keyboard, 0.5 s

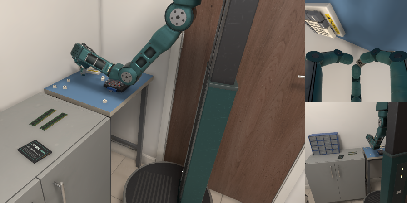R -347 561 1245, -41 71 57, -74 11 -66, 17, tips 0 -15 135, 16 9 136, -15 9 136. Base. Camera 632, 5 52 86, 100 -9 0

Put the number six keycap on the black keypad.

> d26 r10 s7 k13 e20 j28 x15
